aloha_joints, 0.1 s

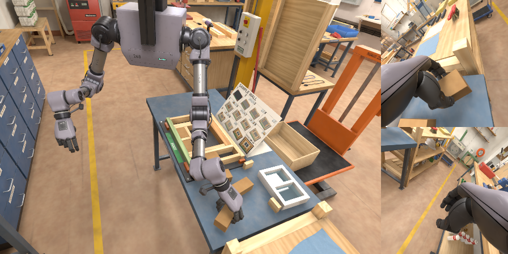R joints -11 24 127 35 -77 -14, 401 -291 161, 0 0 -100, 87 50 0, 29, tips 15 25 124, 22 69 126, 5 68 125, -11 40 66, -27 38 60. L joints 27 8 60 -26 -67 63, 594 428 89, 1 0 -100, -51 -86 0, 50, tips 14 -14 124, 23 -79 125, 5 -79 125, -11 -40 60, -27 -37 54. Torso joints 615. Base. Camera 1042 265 894, -77 -3 -64, -11 99 8
[0.473, 0.133, 1.043, -0.451, -1.176, 1.103, 0.52, 0.014, -0.014, 0.124, 0.023, -0.079, 0.125, 0.005, -0.079, 0.125, -0.011, -0.040, 0.060, -0.027, -0.037, 0.054, -0.192, 0.423, 2.214, 0.611, -1.342, -0.240, 0.30, 0.015, 0.025, 0.124, 0.022, 0.069, 0.126, 0.005, 0.068, 0.125, -0.011, 0.040, 0.066, -0.027, 0.038, 0.060, 0.615, 0.000, 0.000, 0.000]

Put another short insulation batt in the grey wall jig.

[0.328, 0.142, 1.339, -0.390, -1.258, 0.964, 0.37, 0.016, -0.032, 0.122, 0.022, -0.069, 0.124, 0.005, -0.068, 0.123, -0.011, -0.041, 0.058, -0.027, -0.038, 0.053, -0.193, 0.424, 2.215, 0.610, -1.342, -0.240, 0.30, 0.015, 0.025, 0.124, 0.022, 0.069, 0.125, 0.005, 0.069, 0.125, -0.012, 0.040, 0.065, -0.027, 0.038, 0.059, 0.615, 0.000, 0.000, 0.000]
